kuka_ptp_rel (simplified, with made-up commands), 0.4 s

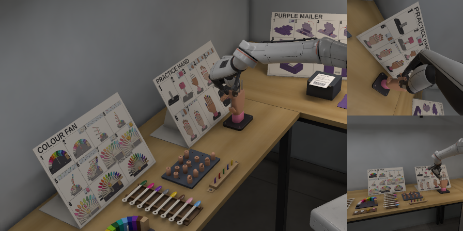R joints -23 10 95 -47 44 -4, 695 155 174, 22 -45 -87, 90 45 0, 4, tips 22 48 177, 23 81 179, 9 64 89, -14 60 80, -31 59 72. Torso joints 309. Base. Camera -857 1221 1200, 76 -40 -51, -49 -87 -6

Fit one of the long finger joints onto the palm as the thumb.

PTP_REL {A1 -0.09, A2 -0.11, A3 2.78, A4 -2.17, A5 -3.39, A6 4.83}
GRIP(0.0)
SET_thumb({thumb_x 1.0, thumb_y 0.0, thumb_z -0.1})
SET_ring({ring_x 0.1, ring_y 1.0, ring_z -1.2})
